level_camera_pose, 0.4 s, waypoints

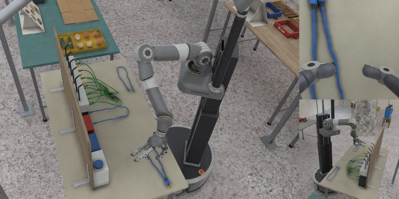R 160 1582 975, -19 89 -41, -91 -32 -27, 44, tips 0 -35 158, 30 125 157, 0 32 160, -30 122 159. Base. Camera 2454, 7 73 68, 100 -9 0
R540896494481589459409468473044t500500500i500500500m500500500r500500500 B500500500

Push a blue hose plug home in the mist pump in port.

R539898496481589459409469473044r500503497
